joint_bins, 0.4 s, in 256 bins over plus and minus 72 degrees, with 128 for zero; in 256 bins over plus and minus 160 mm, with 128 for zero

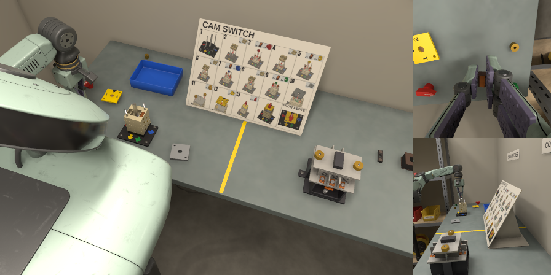R joints -102 104 72 116 72 99 79, 535 284 121, 1 6 -100, -99 11 0, 10. Torso joints 579. Base. Camera -18 -299 885, 57 17 -80, 32 -95 2

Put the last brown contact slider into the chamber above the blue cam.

135 131 114 134 116 132 188 19 129 128 128 128
